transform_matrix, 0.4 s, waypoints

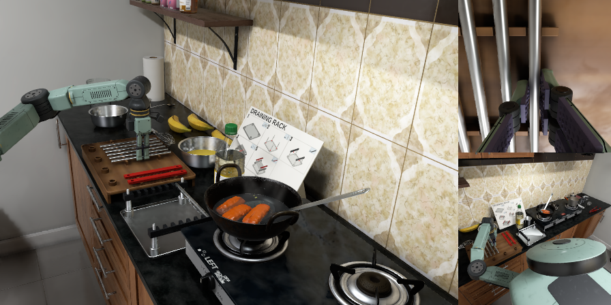R 764 87 65, 0 0 -100, 2 -100 0, 11. Base. Camera 364 -1334 699, 43 81 -39, 89 -46 4
matrix: 1.000 0.016 0.000 0.764 0.016 -1.000 0.001 0.087 0.000 -0.001 -1.000 0.065; gripper: 0.011
base: 0.000 0.000 0.000

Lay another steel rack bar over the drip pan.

matrix: 0.998 -0.063 0.016 0.759 -0.064 -0.997 0.036 0.078 0.014 -0.037 -0.999 0.105; gripper: 0.006
